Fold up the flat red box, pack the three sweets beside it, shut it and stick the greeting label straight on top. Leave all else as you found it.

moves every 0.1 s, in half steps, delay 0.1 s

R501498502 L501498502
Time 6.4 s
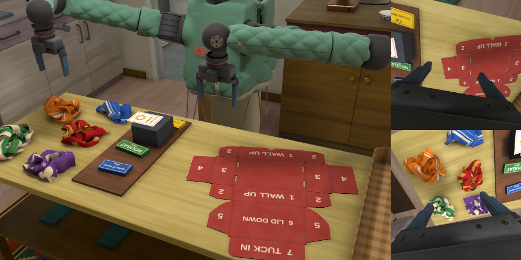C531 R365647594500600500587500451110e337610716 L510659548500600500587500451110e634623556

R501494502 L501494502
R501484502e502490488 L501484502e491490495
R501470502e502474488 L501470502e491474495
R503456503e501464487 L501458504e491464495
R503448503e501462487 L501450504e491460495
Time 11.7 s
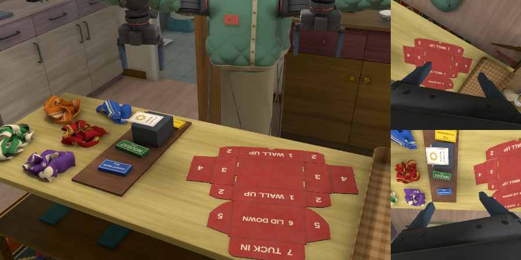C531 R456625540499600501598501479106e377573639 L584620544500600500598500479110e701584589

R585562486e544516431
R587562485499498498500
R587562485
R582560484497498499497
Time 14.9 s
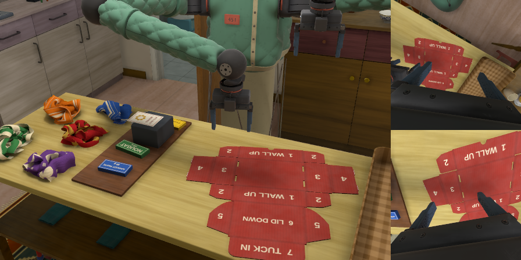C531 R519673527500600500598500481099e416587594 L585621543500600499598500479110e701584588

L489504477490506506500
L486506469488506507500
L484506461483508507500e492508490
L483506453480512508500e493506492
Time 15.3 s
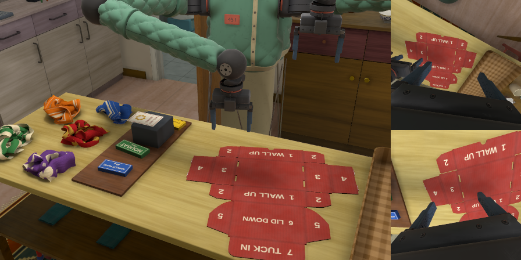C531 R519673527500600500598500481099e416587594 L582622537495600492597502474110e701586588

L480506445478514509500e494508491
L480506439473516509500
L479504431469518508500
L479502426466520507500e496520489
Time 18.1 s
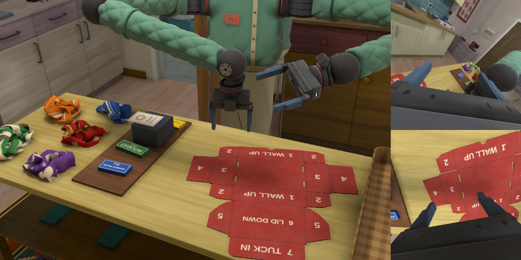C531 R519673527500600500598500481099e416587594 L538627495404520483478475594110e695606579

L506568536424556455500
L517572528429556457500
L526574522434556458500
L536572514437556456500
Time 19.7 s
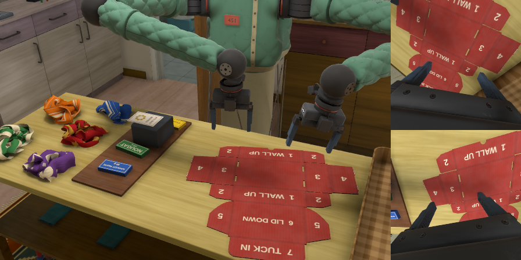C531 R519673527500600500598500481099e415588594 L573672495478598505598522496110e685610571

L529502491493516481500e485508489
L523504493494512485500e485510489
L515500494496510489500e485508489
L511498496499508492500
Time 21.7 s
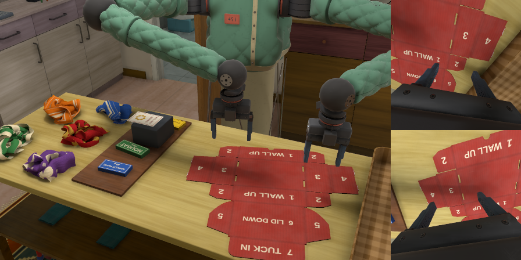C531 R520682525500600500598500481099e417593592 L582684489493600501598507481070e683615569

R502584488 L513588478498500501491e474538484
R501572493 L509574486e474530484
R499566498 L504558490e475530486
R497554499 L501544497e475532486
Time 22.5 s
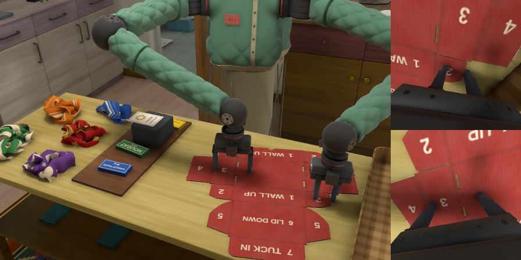C531 R520709521500600500598500481099e422608588 L584710483493600501598507481040e679625567

L484504504
L484496504
L485486506
L483472505
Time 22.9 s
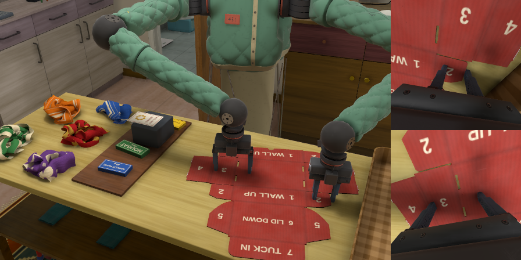C531 R520710521500600500598500481099e422608587 L584710483494600500598505482041e678625566

L479462506
R501518502 L473458507501500504500
L465460510
L457462511
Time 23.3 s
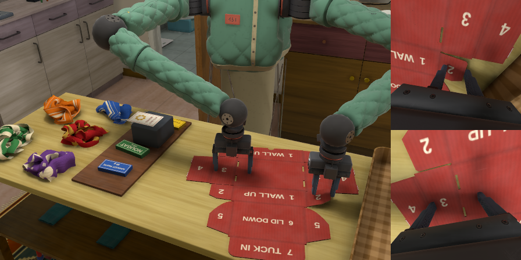C531 R520710521500600500598500481099e422608588 L583704483495600500598505482042e678623566

L451468511
L445476513
L441486513
L442498512
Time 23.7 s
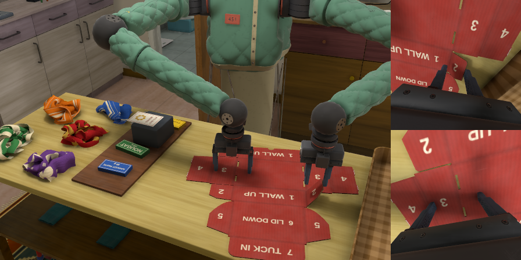C531 R520710521500600500598500481099e422608587 L576695485495600500598504482041e674620564

L442508512
L444518511
L449526512
L454534510e465518484
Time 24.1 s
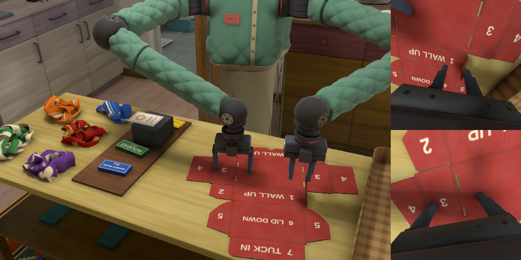C531 R520710521500600500598500481099e423608587 L564693487495600501598505482040e668620560

L461540509
L474544506
L484548504
L494546502
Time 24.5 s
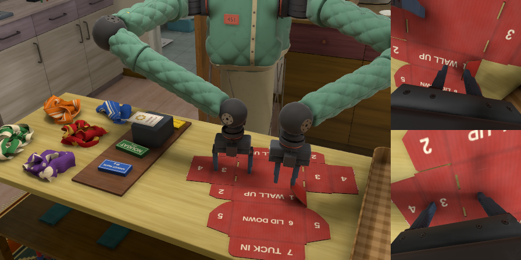C531 R520710521500600500598500481099e423608587 L555698489493600501598507482039e662622558

L491530504
L491524506
L495520504
L497512503
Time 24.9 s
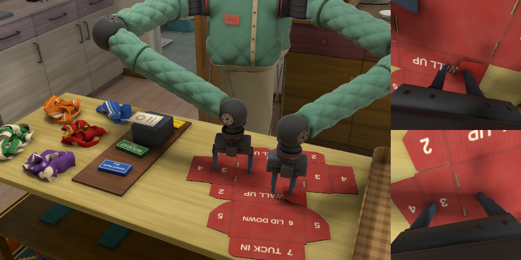C531 R520710521500600500598500481099e423608587 L554707489493600501598507482040e661626557

hold
hold
hold
L498504505
L497486525
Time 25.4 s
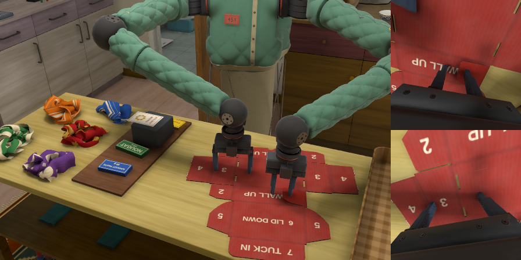C531 R520710521500600500598500481099e423608587 L554707489493600501598507482040e660626557

L498464550
L511454566
L530458574
L552478576e560486532
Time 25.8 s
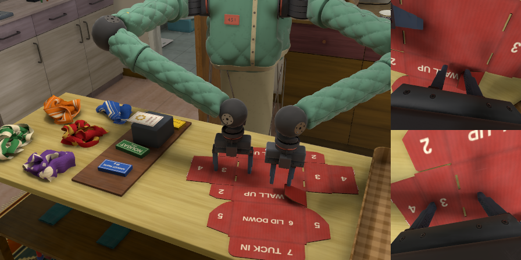C531 R520710521500600500598500481099e423608587 L555702497493600500598507482040e666624560

L568496572
L578508570
L579512570
L577512568
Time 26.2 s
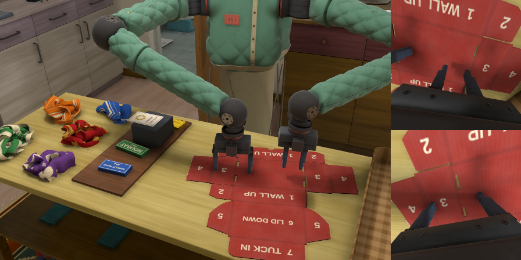C531 R520710521500600500598500481099e423608587 L568700512493600500598507482040e683621569

L578512570
L576512567
L573512564
L554518549e540500542
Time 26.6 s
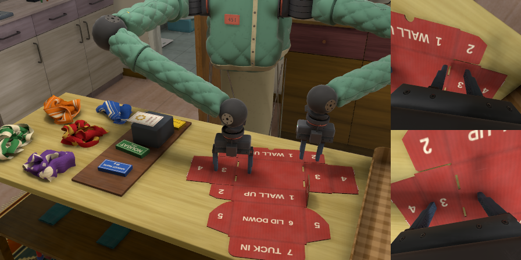C531 R520710521500600500598500481099e422608587 L585703527493600500598507482040e699622583

L535526533
L515528516
L502526506
L494516502
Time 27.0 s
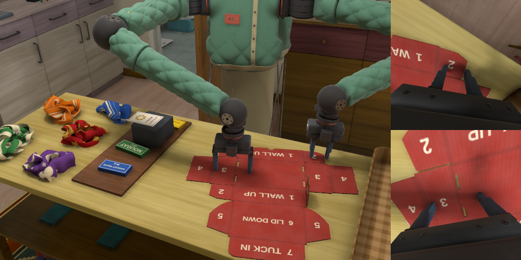C531 R520710521500600500598500481099e422608587 L594709534493600501598507482040e706623590

L490510502
L486506503
L484504504
L484498504
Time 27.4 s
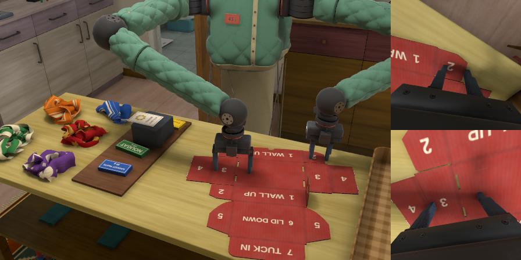C531 R520710521500600500598500481099e423608587 L594710534494600501598506482041e705623589

L484488504
L480474504
L478464504
L472460505
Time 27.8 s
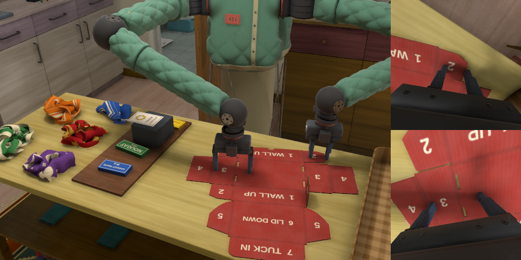C531 R520710521500600500598500481099e422608587 L594708534495600501598505482042e705623589

L464460508
L456464509
L450470509
L444480511e474498474
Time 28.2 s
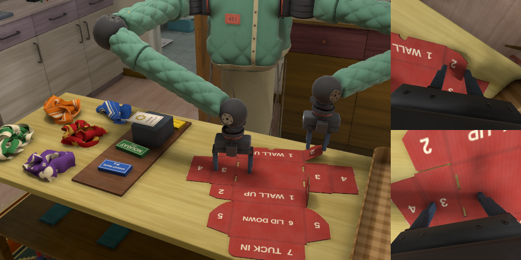C531 R520710521500600500598500481099e422608587 L590699535496600501598504482042e704620587

L442490512e468500470
L440500511
L442510510
L444520511
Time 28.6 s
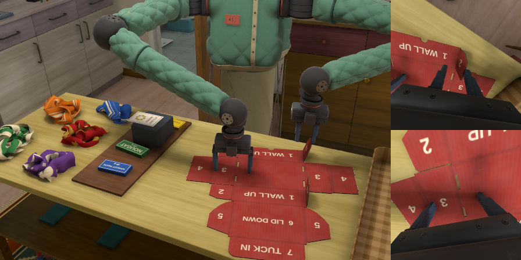C531 R520710521500600500598500481099e422609587 L580693537496600500598504482040e698618581

L448528510
L452536508
L460542507
L472548505
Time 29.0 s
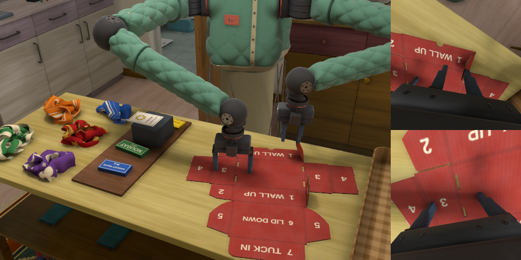C531 R520710521500600500598500481099e423609587 L569694539494600501598506482039e691620575

L482550503
L492550501
L491532504
L493524503e484510491
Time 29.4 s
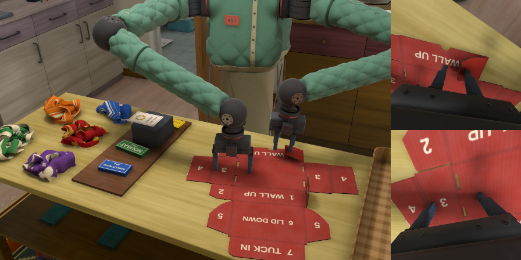C531 R520710521500600501598500481099e422609587 L564704540493600501598507482040e687625572

L495520504e486508493
L497512503e491506495
hold
hold
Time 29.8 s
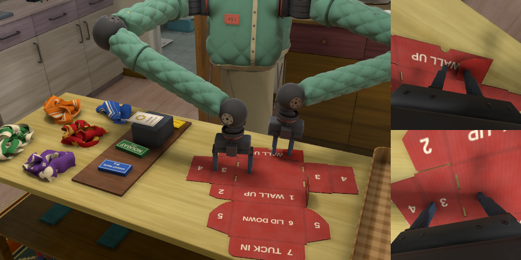C531 R520710521500600500598500481099e423608587 L563707540493600500598507482040e686625572

hold
hold
L489488483
L483468462500500500516
L485458441499500496500
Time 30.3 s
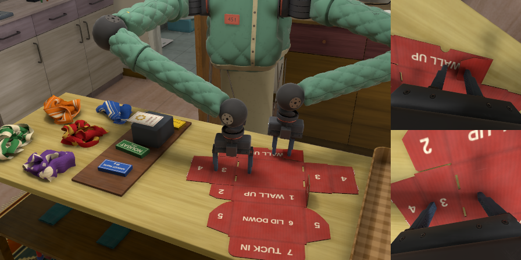C531 R520710521500600500598500481099e423608587 L563707539494600501598506482040e685625571

L501462437500500494537
L523476435499500492500
R499514503498500501493 L544494437497500493517
R493494499 L561508437498500494500e512498508
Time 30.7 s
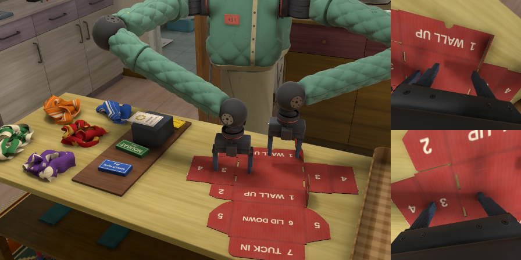C531 R520710521500600500598500481099e423608587 L563700525498600501598502482077e681622568

R484472491500500500474 L566514439499500498507e518500512
R470460478 L555524454
R456460466497500499480 L536534473
R448474450 L515536490
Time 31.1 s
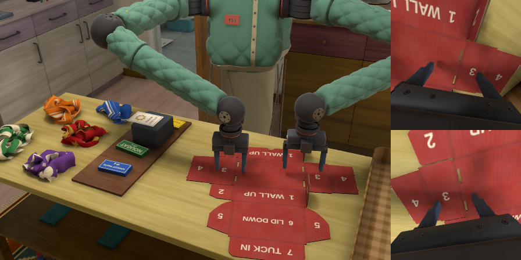C531 R517706518500600500598500481073e421606589 L576704512500600500598500482100e685621571

R445490438499500498490 L504536499
R460506432500500494500 L499530503
R473514431498500490500 L500528500
R483524447499500492500 L500530500
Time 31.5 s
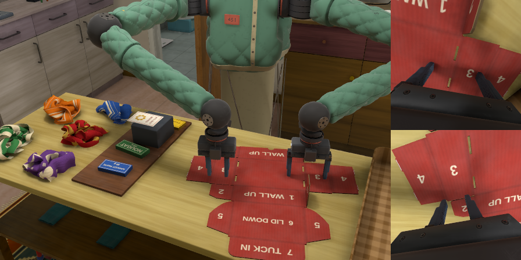C531 R507703506502600499598498481043e418607590 L578710511500600500598500482100e685624571

R492528469498500494500
R499530486
R500526496499500498497
R504512500500500500500
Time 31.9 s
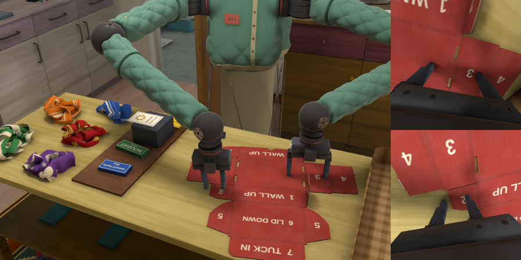C531 R505709498507600499598493481043e420614588 L578710511500600500598500482100e685624571

R509506501
R513504499
R513504499
R509496501e512500493
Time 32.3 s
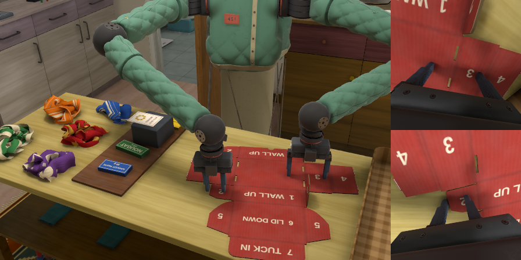C531 R505710498506600499598494481040e422615588 L578710511500600500598500482100e685624571

R507486501e509496494
R509472501 Le491514495
R513464499
R519458499
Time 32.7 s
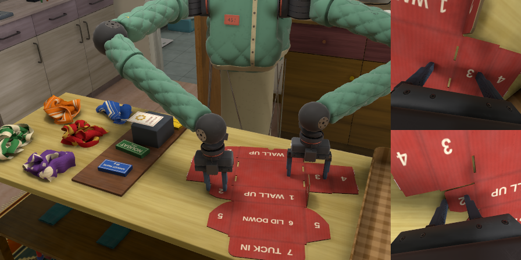C531 R506708498506600499598494481041e422613587 L578710511500600500598500482100e685624571

R525462499
R535462495
R541466494
R549472493
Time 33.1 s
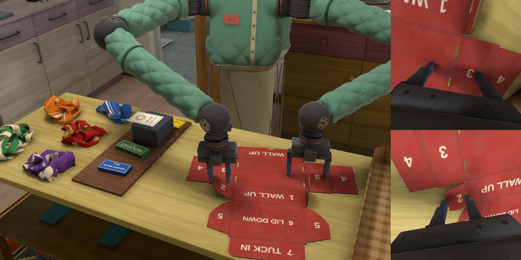C531 R509699497505600499598494481041e424608586 L578710511500600500598500482100e685624571

R551484493
R555494493
R555504493
R555516493
